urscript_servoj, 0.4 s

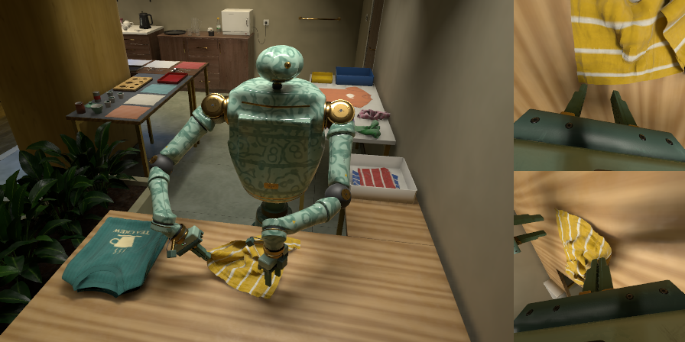R joints 40 42 -51 80 119 -86 32, 444 -193 885, -11 63 -77, 15 -76 -64, 2. L joints 50 7 -57 68 78 -114 -33, 488 56 870, -1 0 -100, -88 47 1, 44. Torso joints 414. Base. Camera 1331 146 1801, -85 -15 -51, -17 99 0
servoj([0.6998, 0.7307, -0.8915, 1.3972, 2.0689, -1.4977, 0.5596]) # right
rq_move(251) # right
servoj([0.8661, 0.1175, -0.9972, 1.1950, 1.3593, -1.9853, -0.5803]) # left
rq_move(153) # left
set_torso([0.414])
set_base([0.000, 0.000, 0.0000])

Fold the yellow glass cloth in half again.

servoj([0.6995, 0.7306, -0.8909, 1.3960, 2.0709, -1.4983, 0.5578]) # right
rq_move(254) # right
servoj([0.8814, -0.0017, -1.0033, 0.8966, 1.2078, -1.7513, -0.6023]) # left
set_base([0.000, 0.000, 0.0002])
